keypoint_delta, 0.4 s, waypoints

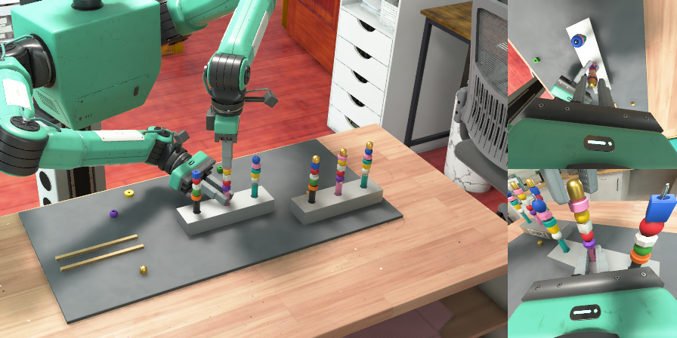R -26 970 1378, 81 31 -50, -53 0 -85, 13. L -23 868 1377, 1 100 0, -5 0 -100, 22. Camera 1035, 2 54 84, 100 -4 0

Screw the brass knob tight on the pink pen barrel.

R499500500494501489507501511 L500500498536499514462499492
